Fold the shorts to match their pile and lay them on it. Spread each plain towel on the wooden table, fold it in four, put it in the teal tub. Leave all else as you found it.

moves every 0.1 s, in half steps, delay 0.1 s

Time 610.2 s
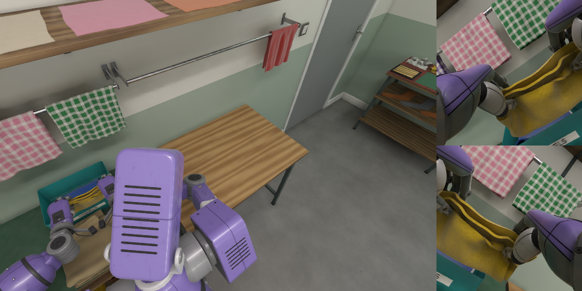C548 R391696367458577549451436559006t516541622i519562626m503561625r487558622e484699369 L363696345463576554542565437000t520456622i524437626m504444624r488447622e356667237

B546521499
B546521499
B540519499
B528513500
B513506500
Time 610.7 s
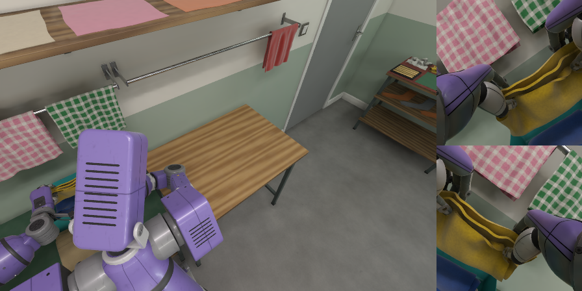C548 R367697380459577549450436559006t516541622i519562626m503561625r487558622e462699381 L339697359464577553543564436000t520456622i524437626m504444624r488447622e334667249

hold
R509494496502500501500
hold
hold
hold
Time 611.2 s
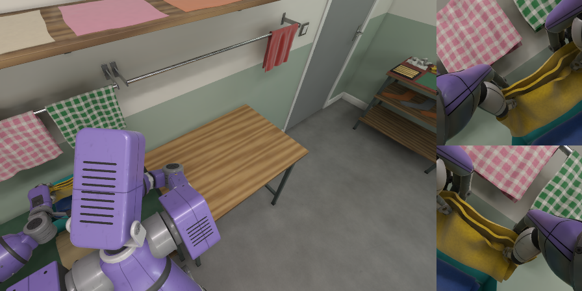C548 R367697381459577549450436558006t516541622i519562626m503561625r487558622e459699383 L339697359464576553542565437000t521456622i524437626m504444624r488447622e331667251

hold
hold
hold
hold
hold
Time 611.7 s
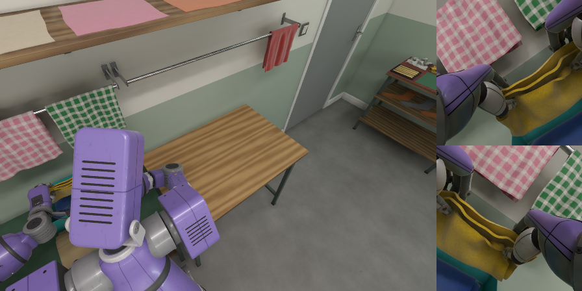C548 R366697381459577549450436559006t516541622i519562626m503561625r487558622e459699383 L338697359464576553542565436000t521456622i524437626m504444624r488447622e331667251

R496502502 L496502502
R490504506 L490504506
R482508508 L481508510
R476508509 L475510511500498500500
R474512513 L471510513
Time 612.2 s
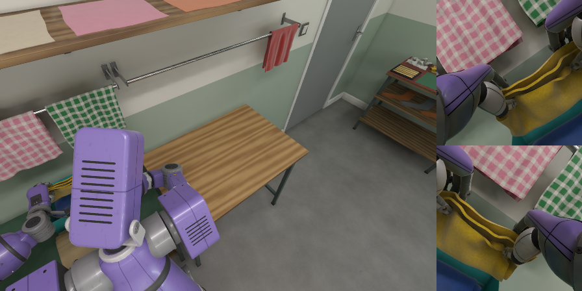C548 R364698382459577549450436559006t516541622i519562626m503561625r487558622e458699383 L335698361464576553543564436000t521456622i524437626m504444624r488447622e331667251

R473512514 L472512516
R476514518500498500500 L475514520
R479516520 L478516522499498497500
R483518522498500499500r501497499 L480518523498498496500
R483520522497500498500e496494502 L483520522497500498500
